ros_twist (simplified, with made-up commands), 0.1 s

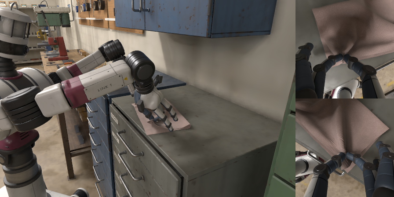R 676 58 1146, 5 43 -90, 98 -17 -3, 0, tips 0 -7 146, 23 77 146, 0 10 148, -23 77 146. L 555 228 1144, 40 9 -91, 28 -96 3, 0, tips 0 6 145, 23 -77 145, 0 -11 148, -23 -88 140. Camera 875 -611 1489, -29 89 -36, 95 31 0

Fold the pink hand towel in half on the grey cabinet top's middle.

right_twist: {linear: {x: 0.000, y: -0.004, z: -0.010}, angular: {x: 0.00, y: 0.00, z: 0.00}}
right_gripper: {position: 0.000}
right_thumb: {thumb_x: 0.000, thumb_y: 0.000, thumb_z: 0.000}
right_index: {index_x: 0.000, index_y: 0.000, index_z: 0.000}
right_middle: {middle_x: 0.000, middle_y: 0.000, middle_z: 0.000}
right_ring: {ring_x: 0.000, ring_y: 0.000, ring_z: 0.000}
left_twist: {linear: {x: 0.001, y: -0.006, z: -0.010}, angular: {x: 0.75, y: 0.25, z: 0.17}}
left_gripper: {position: 0.001}
left_thumb: {thumb_x: 0.000, thumb_y: 0.000, thumb_z: 0.000}
left_index: {index_x: 0.000, index_y: 0.000, index_z: 0.000}
left_middle: {middle_x: 0.000, middle_y: 0.000, middle_z: 0.000}
left_ring: {ring_x: 0.000, ring_y: 0.000, ring_z: 0.000}
